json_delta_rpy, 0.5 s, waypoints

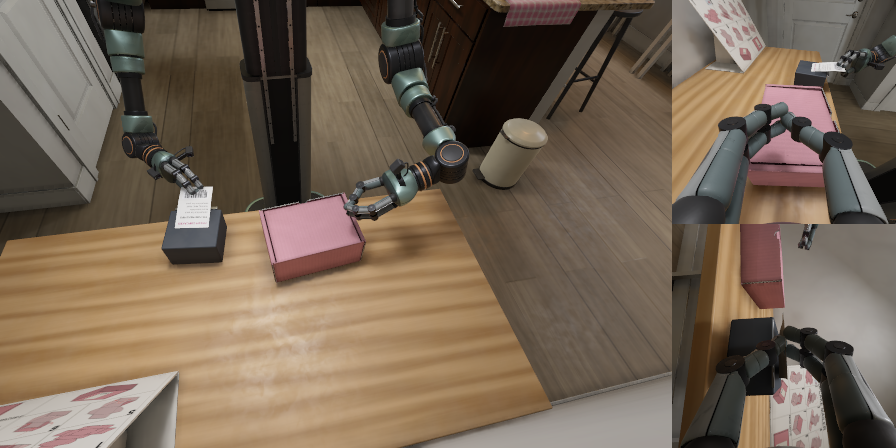R 260 -262 872, 81 59 -1, 2 -1 100, 0, tips 0 -5 145, 12 7 146, -12 7 146. L 446 83 946, 7 -94 -34, -100 -7 0, 0, tips 0 5 144, 12 -4 146, -12 -4 146. Base. Camera 868 -95 1506, -56 19 -81, 24 97 6

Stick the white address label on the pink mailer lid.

{"right": {"position": {"x": -12.5, "y": 27.3, "z": 56.2}, "rotation": {"roll": 1.0, "pitch": 6.8, "yaw": 0.6}, "thumb": {"thumb_x": 0.0, "thumb_y": 14.3, "thumb_z": -8.0}, "index": {"index_x": 0.0, "index_y": -11.6, "index_z": -5.0}, "middle": {"middle_x": 0.0, "middle_y": -11.7, "middle_z": -5.1}}, "left": {"position": {"x": 0.3, "y": -0.1, "z": 0.0}, "thumb": {"thumb_x": 0.0, "thumb_y": -0.1, "thumb_z": -0.1}, "index": {"index_x": 0.0, "index_y": 0.6, "index_z": 0.3}, "middle": {"middle_x": 0.0, "middle_y": -0.2, "middle_z": -0.2}}, "base": {"forward": 0.0, "left": 0.1, "turn_left": 0.0}}
